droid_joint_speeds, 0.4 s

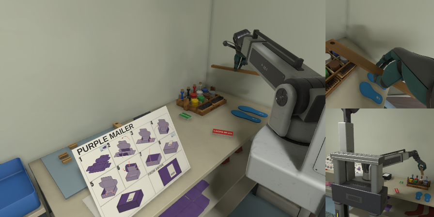R joints 40 99 69 -21 -68 48, 517 -453 295, 13 2 -99, 12 -99 -1, 21, tips 15 30 121, 24 66 123, 6 66 122, -8 29 64, -17 31 56. Torso joints 706. Base. Camera -59 725 675, 64 -61 -46, -70 -71 -2

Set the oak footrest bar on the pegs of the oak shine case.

[-0.01, -0.14, 0.046, 0.40, 0.34, -0.70, 0.93, 0.000, 0.000, 0.000, 0.000, 0.000, 0.000, 0.000, 0.000, 0.000, 0.000, 0.000, 0.000, 0.000, 0.000, 0.000, 0.000, 0.000, 0.000, 0.000]
